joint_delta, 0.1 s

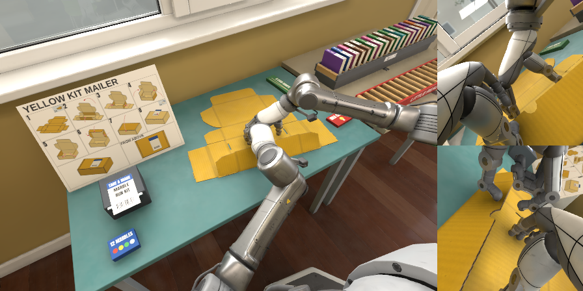R joints 42 28 -47 93 63 -62 -34, 641 -29 15, 14 2 -99, 11 99 3, 104, tips 9 -9 133, 26 110 135, 7 113 135, -11 113 131. L joints 15 15 -49 109 -29 -61 52, 589 24 62, 49 -6 -87, -85 20 -49, 14, tips 16 -28 121, 18 -70 121, 6 -47 80, -11 -43 71. Torso joints 648. Base. Camera 120 288 649, 64 -17 -75, -33 -94 -7

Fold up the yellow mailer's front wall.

R492496492488503509478486t502514503i503487503m500499500r500500500 L498498498522514472484504t500500501i498490503m500500501r500499500 T499 B500500500
